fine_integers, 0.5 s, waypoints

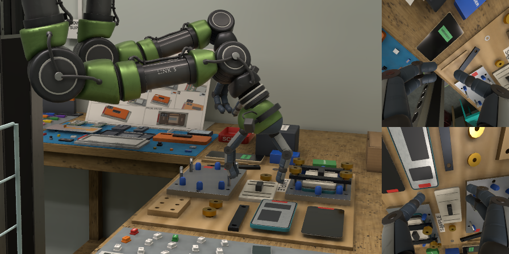R 493 -6 73, -1 1 -100, -100 5 1, 80, tips 0 -49 146, 12 48 146, -12 47 146. L 366 341 129, 0 0 -100, 68 -73 0, 28, tips 0 23 129, 12 -22 130, -12 -22 130. Base. Camera 669 -1224 411, -25 95 -20, 97 26 3
49342,-553,7344,21670,-22678,-240,7961,0,-4906,14563,1152,4787,14644,-1151,4743,14649,36584,34085,12920,29203,11482,-2,2836,0,2321,12912,1152,-2225,13045,-1152,-2224,13044,0,0,0

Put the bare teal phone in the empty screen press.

54342,-8633,5635,22056,-22278,-106,7999,0,-4955,14549,1152,4825,14643,-1152,4781,14648,36593,34053,12924,29205,11482,0,2878,0,2342,12920,1151,-2252,13057,-1152,-2252,13056,6,-13,-2
